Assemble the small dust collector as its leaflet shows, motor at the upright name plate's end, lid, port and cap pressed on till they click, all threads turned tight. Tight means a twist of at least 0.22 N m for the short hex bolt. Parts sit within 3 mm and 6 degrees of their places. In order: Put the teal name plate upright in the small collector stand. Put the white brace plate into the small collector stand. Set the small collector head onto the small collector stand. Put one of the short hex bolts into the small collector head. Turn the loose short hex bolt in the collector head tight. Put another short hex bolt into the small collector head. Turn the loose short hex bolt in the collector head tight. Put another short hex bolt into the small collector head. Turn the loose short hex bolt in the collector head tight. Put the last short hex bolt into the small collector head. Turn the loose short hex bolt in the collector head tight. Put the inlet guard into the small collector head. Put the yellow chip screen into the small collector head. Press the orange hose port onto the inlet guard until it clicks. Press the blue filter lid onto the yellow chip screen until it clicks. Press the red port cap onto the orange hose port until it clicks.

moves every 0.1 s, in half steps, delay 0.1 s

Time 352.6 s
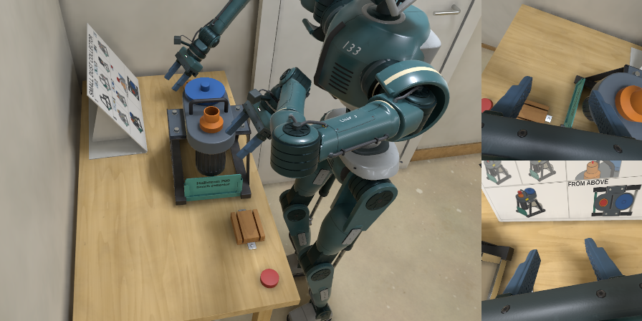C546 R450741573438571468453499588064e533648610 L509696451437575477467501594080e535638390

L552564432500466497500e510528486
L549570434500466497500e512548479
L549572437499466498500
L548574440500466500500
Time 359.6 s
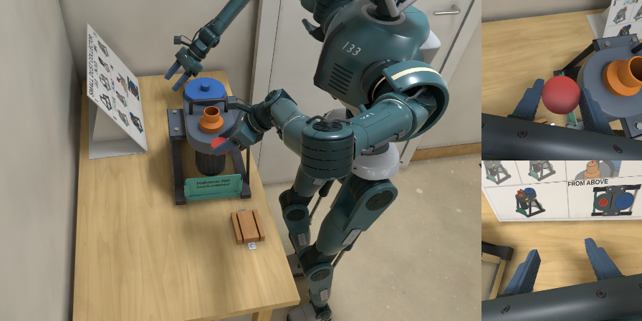C546 R450741573438571468453499588064e533648610 L499699457438577518528500596050e546626379

L481454550500536500500
L483460556500536500500
L489474561500534500500e484472533
L494488565500534500500e479478536
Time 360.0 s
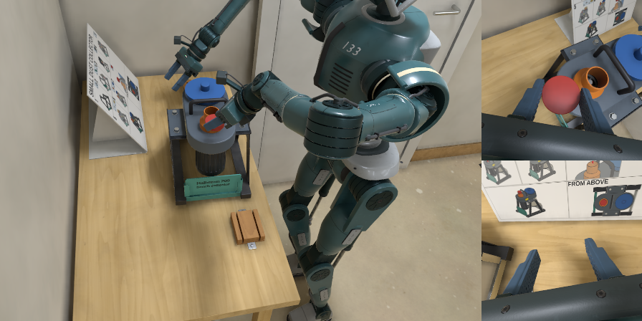C546 R450741573438571468453499588064e533648610 L495689468445576534552500586050e546617383

L498502560501532502500e477492533
L501508550503526500500
L502510535502518499500
L503508522500512500500
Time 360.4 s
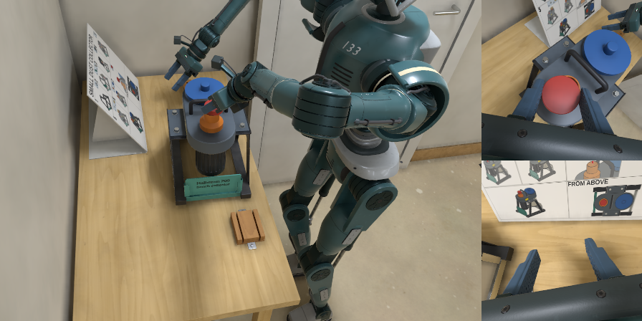C546 R450741573438571468453499588064e533648610 L494689480454576546570499571050e541614390

L502506510
hold
hold
L498502501
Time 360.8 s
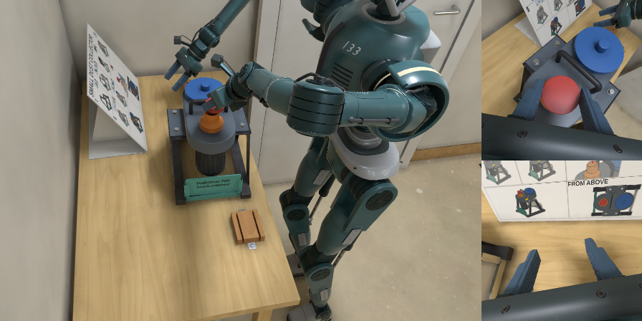C546 R450741573438571468453499588064e533648610 L495690484457576548574499567050e540615392

L497504502
L495508503
L495512506
L493514507
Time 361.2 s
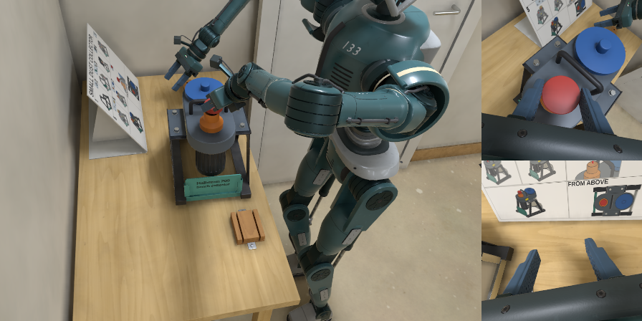C546 R450741573438571468453499588064e533648610 L494691484456576548574499568050e539616392

L493516507
L495514503
L498512501
L500510500
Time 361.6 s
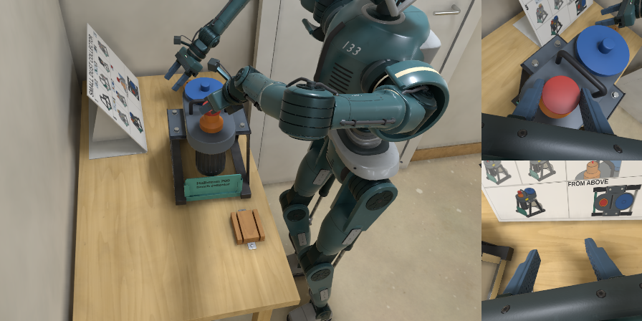C546 R450741573438571468453499588064e533648610 L493694485457576548574499568050e537619394

L500510500
hold
L499504498
hold
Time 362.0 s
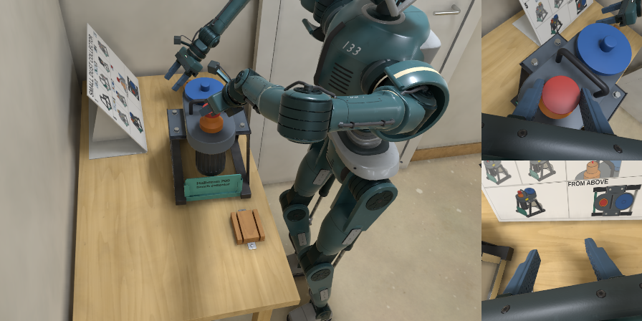C546 R450741573438571468453499588064e533648610 L493696486457576549574499567050e536621394

hold
hold
L500504500
L500506500
L500510500e498502504
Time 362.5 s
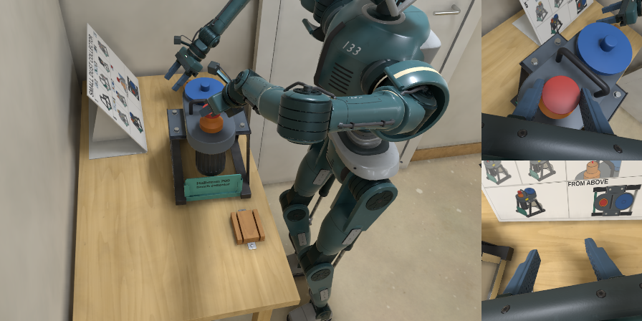C546 R450741573438571468453499588064e533648610 L493697486457576548574499567050e536621394

L500514500
L500516500
L500520500
L500522500
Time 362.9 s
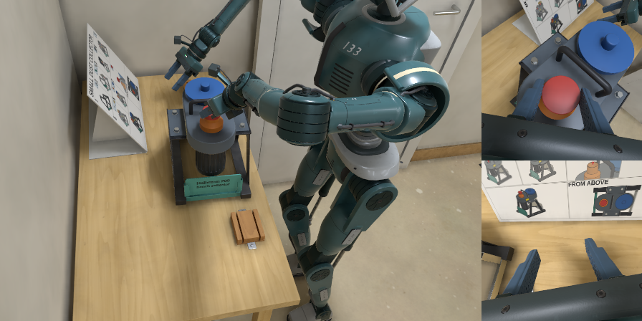C546 R450741573438571468453499588064e533648610 L493698486456575549574500567050e536622394

L500524500
L500522500
L500518500
L500514500
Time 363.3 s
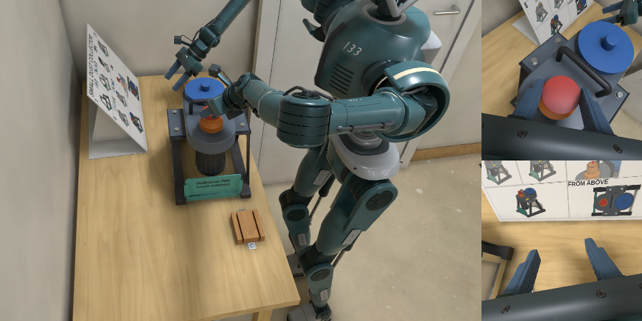C546 R450741573438571468453499588064e533648610 L493698486456575549574500567050e536623393

L500508500
L500504500
L500502500
hold
hold
L500500500
L500498500
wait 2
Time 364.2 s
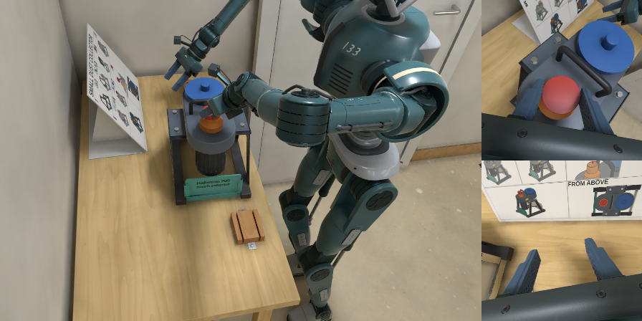C546 R450741573438571468453499588064e533648610 L493698486456576549574499567049e536623394

L500498500500500500521
hold
hold
hold
